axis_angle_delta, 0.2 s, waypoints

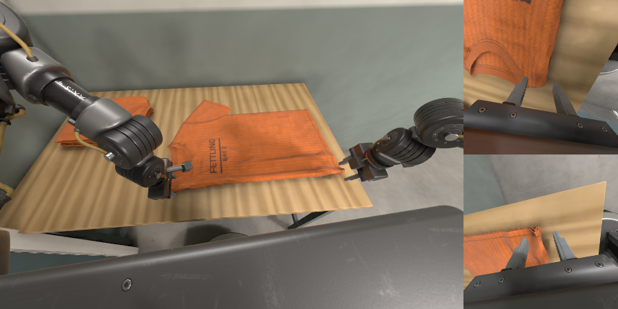R 333 -460 51, 20 -1 -98, -98 5 -20, 49. L 365 163 50, 20 -1 -98, -98 5 -20, 50. Base. Head -8 56. Camera 120 -11 566, 55 -8 -83, -14 -99 0

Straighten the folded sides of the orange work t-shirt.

right position: 0.2 0.1 2.3; rotation: -0.06 1.00 0.00 2.4
left position: 0.2 0.0 2.2; rotation: 0.03 1.00 -0.01 2.2
base: 0.0 0.0 0.0
head: 0.1 0.0
